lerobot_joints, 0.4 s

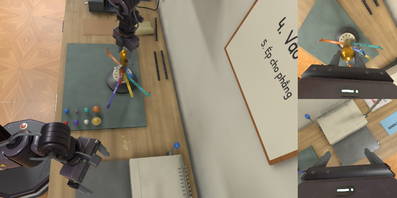R joints 20 7 -21 100 -1 -91 29, 597 -125 281, 48 -5 -88, -10 -99 0, 110. L joints 100 52 -124 74 -65 13 -6, 536 406 230, 0 0 -100, 87 -48 0, 42. Torso joints 901. Base. Camera 672 -252 984, 3 52 -85, 96 22 16
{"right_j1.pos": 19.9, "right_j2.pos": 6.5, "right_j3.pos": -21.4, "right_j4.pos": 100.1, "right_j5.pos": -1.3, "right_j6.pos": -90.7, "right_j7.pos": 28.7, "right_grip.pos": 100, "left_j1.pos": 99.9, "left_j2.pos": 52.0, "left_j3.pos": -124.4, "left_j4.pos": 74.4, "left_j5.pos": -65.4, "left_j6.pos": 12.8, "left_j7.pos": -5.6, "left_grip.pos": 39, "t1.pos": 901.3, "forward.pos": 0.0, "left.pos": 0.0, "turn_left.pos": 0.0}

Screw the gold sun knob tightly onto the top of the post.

{"right_j1.pos": 19.9, "right_j2.pos": 6.5, "right_j3.pos": -21.3, "right_j4.pos": 100.1, "right_j5.pos": -1.4, "right_j6.pos": -90.8, "right_j7.pos": 28.6, "right_grip.pos": 100, "left_j1.pos": 100.5, "left_j2.pos": 51.5, "left_j3.pos": -125.3, "left_j4.pos": 74.2, "left_j5.pos": -65.4, "left_j6.pos": 13.5, "left_j7.pos": -54.7, "left_grip.pos": 28, "t1.pos": 900.3, "forward.pos": 0.1, "left.pos": -0.1, "turn_left.pos": 0.0}
